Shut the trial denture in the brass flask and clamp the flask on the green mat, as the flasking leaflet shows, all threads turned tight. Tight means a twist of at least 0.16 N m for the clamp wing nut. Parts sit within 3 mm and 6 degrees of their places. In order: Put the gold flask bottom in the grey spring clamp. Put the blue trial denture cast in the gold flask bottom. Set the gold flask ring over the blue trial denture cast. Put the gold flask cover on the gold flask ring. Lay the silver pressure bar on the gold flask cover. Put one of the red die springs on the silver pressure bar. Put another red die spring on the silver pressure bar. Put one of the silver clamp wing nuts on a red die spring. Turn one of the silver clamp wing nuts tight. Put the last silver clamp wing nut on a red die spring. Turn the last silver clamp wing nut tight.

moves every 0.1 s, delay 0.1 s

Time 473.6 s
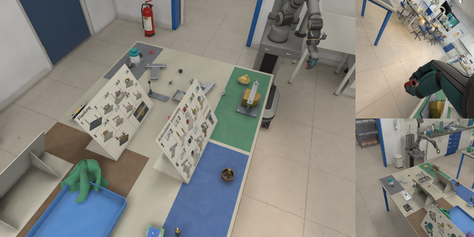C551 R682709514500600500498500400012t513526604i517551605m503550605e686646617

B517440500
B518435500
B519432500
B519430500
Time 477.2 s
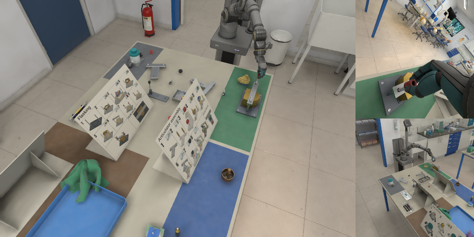C551 R617719505500600500511500401013t514525605i517552605m504551605e607664609

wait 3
R498500501
hold
hold
R499499500
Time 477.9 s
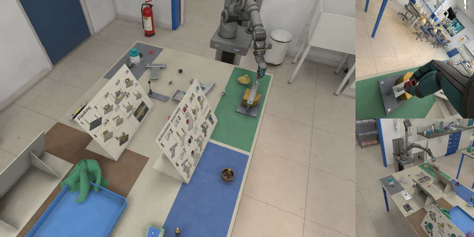C551 R616719505500600500511500401013t514525605i517552605m504551605e607664609

Rt499507498i500495498
hold
R499500501
R498501501500500499500
R498503501
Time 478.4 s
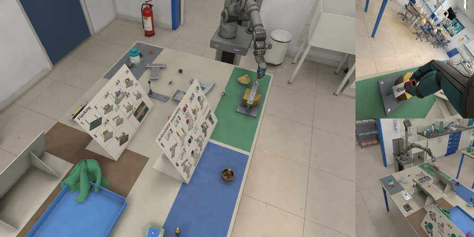C551 R616719505500600500511500401013t513525605i517551605m504551605e607664609

R498504500
R499505500
R499505500
R499507501
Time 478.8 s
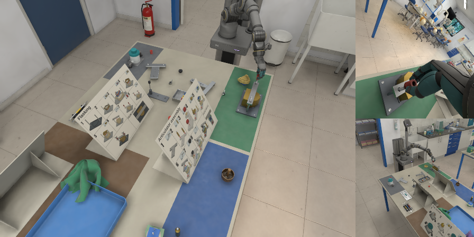C551 R616720505501600500511500401013t513525605i517551605m504551605e607665609

R499510501
R499512501
R499514500
R499514500
